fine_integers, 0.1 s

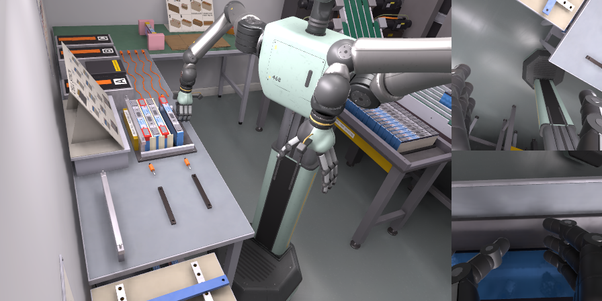R 78 -580 60, 13 -5 -99, 38 93 1, 41, tips 0 -31 145, 23 28 147, 0 28 146, -23 28 147. L 423 246 467, 0 0 -100, 0 -100 0, 126, tips 0 76 145, 23 -74 147, 0 -74 147, -23 -74 147. Base. Camera 1116 483 1039, -64 -46 -62, -66 75 12
7810,-57972,6029,5818,29499,-311,4134,0,-3067,14481,2303,2801,14696,0,2836,14641,-2303,2809,14672,42258,24591,46670,-31400,5,31,12610,0,7573,14486,2303,-7408,14653,0,-7408,14653,-2303,-7408,14653,0,0,0

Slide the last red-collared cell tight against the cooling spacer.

9043,-58671,4280,6354,29369,-463,4137,0,-3081,14479,2303,2811,14690,0,2845,14634,-2303,2802,14664,42273,24567,46682,-31396,6,30,12610,0,7575,14485,2303,-7409,14653,0,-7409,14653,-2303,-7409,14653,1,1,1
